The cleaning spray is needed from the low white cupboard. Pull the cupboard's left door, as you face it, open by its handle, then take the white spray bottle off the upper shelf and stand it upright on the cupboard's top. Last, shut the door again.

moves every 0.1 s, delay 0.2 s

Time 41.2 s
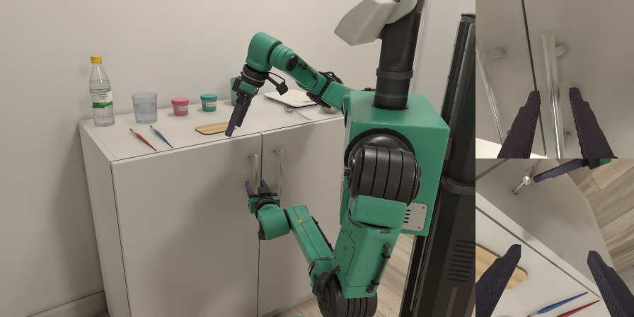C522 R498589513466594510472500404080e568568550 L514634525484500599401500484035e552630398

L500499499500500500465
hold
hold
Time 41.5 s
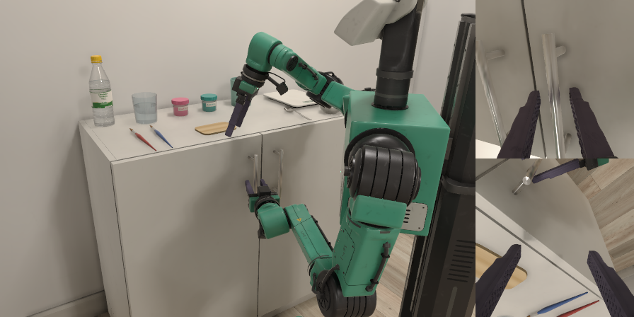C522 R498589513466594510472500404080e568568550 L514634525484500599401500484035e552630398

hold
hold
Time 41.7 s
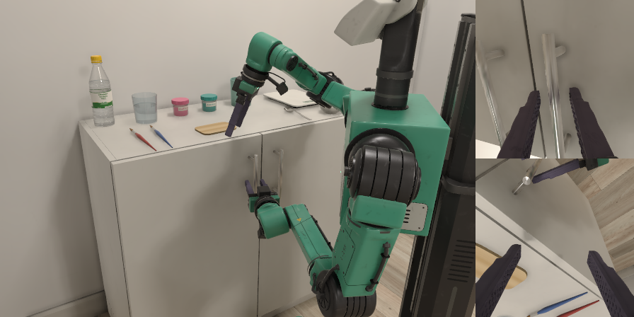C522 R498589513466594510472500404080e568568550 L514634525484500599401500484013e552630398

hold
hold
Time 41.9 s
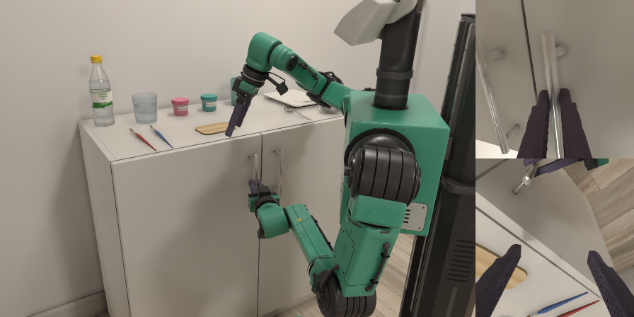C522 R498589513466594510472500404080e568568550 L514634525484500599401500484012e552630398

hold
hold
hold
L501499498
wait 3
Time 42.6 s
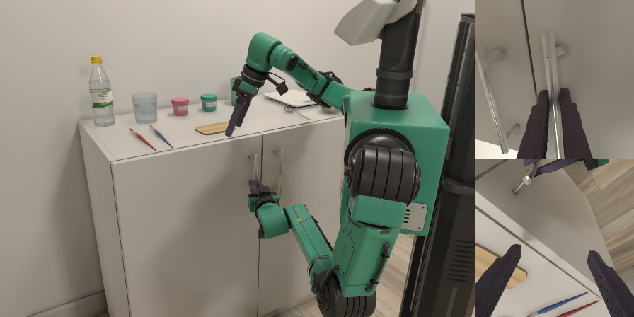C522 R498589513466594510472500404080e568568550 L514634525484500599401500484012e552630398

R499498497501500501486 L504498492
R497498495 L507498484
R496499492501500502500 L511498475
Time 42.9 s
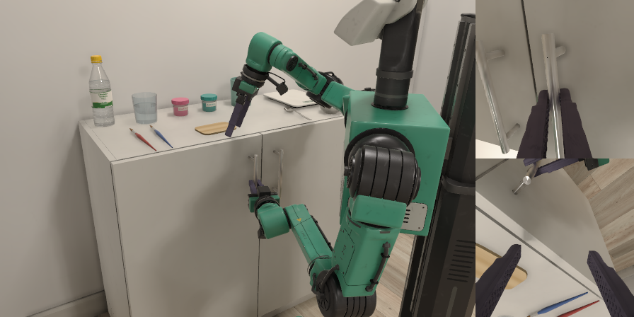C522 R497589513466593510472500404080e567568550 L514634524484500599401500484012e552630397

R494499491501500503500 L513498466501501500500
R492500490501501503500 L515498456501502500500
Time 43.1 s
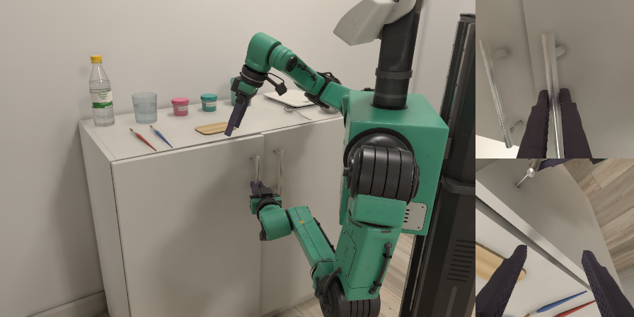C522 R496589512465593510472500404066e566569549 L516634520484501599401500484012e554630392

R491502489502502503500 L515498450501503500500
R490505489502503504500 L513498447
